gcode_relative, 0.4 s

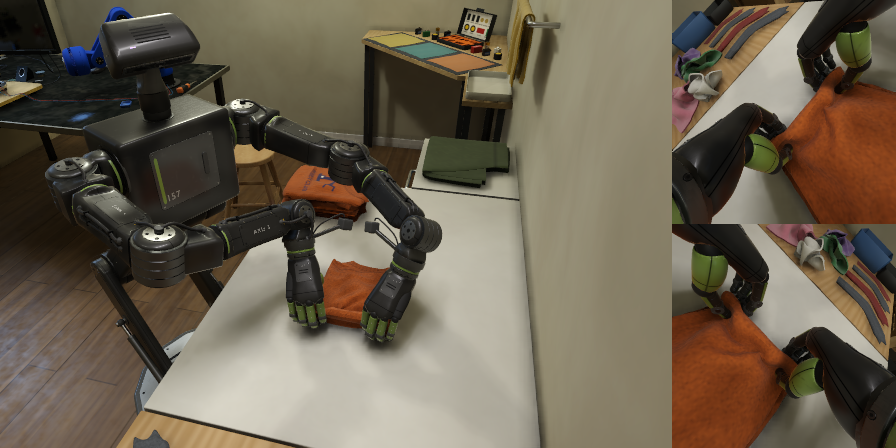R 479 30 19, 1 16 -99, 71 -70 -10, 7, tips 17 42 120, 21 63 124, 4 65 124, -13 64 122, -28 65 109. L 593 85 19, -14 9 -99, -8 99 10, 7, tips 17 -42 120, 20 -64 124, 4 -65 124, -13 -64 122, -27 -66 109. Base. Camera 1032 -518 776, -56 61 -56, 75 66 -2

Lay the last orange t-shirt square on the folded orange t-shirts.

T1 G91 G1 X-3.4 Y3.3 Z0.2 A0.0 B0.0 C0.0 S0.0
T1 M100 (thumb) 1.9 17.0 -7.5
T1 M100 (index) -0.7 -9.4 -2.6
T1 M100 (middle) 0.0 -6.5 -1.3
T1 M100 (ring) 0.0 -1.2 0.1
T1 M100 (little) -0.1 -2.6 0.0
T2 G91 G1 X-0.3 Y4.1 Z-0.4 A0.0 B0.0 C0.0 S0.0
T2 M100 (thumb) 1.7 -14.5 -6.5
T2 M100 (index) 0.6 8.4 -2.1
T2 M100 (middle) 0.4 7.2 -0.6
T2 M100 (ring) 0.4 2.4 -0.3
T2 M100 (little) -0.1 2.5 0.0
